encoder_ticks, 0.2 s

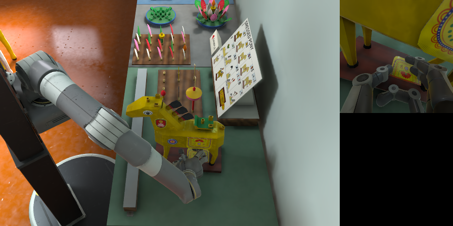R joints 81 81 23 74 7 71 -89, 461 -377 37, 53 63 -57, 84 -47 27, 44, tips 0 -21 176, 30 30 178, 0 47 179, -30 -25 119. Torso joints 824. Base. Camera -23 -949 1266, 35 52 -78, 82 -57 -1
2965,2973,2313,2887,2122,2858,1035,44,0,-21,176,30,30,178,0,47,179,-30,-25,119,824,0,0,2048

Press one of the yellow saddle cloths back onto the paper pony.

2963,2974,2313,2883,2122,2860,1036,44,0,-21,176,30,31,178,0,46,179,-30,-25,119,824,0,0,2048
